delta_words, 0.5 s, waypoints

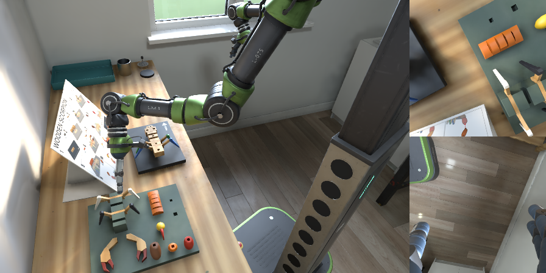R 218 644 1358, 0 100 0, -63 0 77, 126, tips 0 -75 146, 12 74 147, -12 74 147. L -222 723 647, 25 97 -2, -21 4 -98, 126, tips 0 102 127, 12 -102 129, -12 -102 129. Base. Camera 851, 2 66 75, 100 -3 0

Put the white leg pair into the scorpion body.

R right 0 tipaway 0 L left 52 down 6 near 61 tipaway 1 cw 52 tipleft 2t500501499i500501500m500500500
